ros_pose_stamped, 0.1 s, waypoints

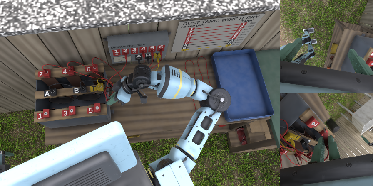R 431 -168 1124, 7 69 -72, -75 51 41, 11. L 356 317 1101, 0 -1 -100, 93 -36 0, 110. Base. Camera 123 -150 2075, 28 -15 -95, -45 -89 1
right_pose: {position: {x: 0.4313, y: -0.1685, z: 1.1244}, orientation: {x: -0.374, y: 0.849, z: 0.326, w: 0.185}}
right_gripper: {position: 0.0111}
left_pose: {position: {x: 0.3560, y: 0.3174, z: 1.1006}, orientation: {x: 0.826, y: 0.564, z: -0.001, w: 0.003}}
left_gripper: {position: 0.1100}
base: {forward: 0.0000, left: 0.0000, turn_left: 0.000}

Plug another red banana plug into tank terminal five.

right_pose: {position: {x: 0.4529, y: -0.1258, z: 1.1105}, orientation: {x: -0.438, y: 0.794, z: 0.310, w: 0.286}}
right_gripper: {position: 0.0001}
left_pose: {position: {x: 0.3558, y: 0.3174, z: 1.1012}, orientation: {x: 0.826, y: 0.564, z: -0.001, w: 0.003}}
base: {forward: -0.0003, left: 0.0001, turn_left: 0.000}
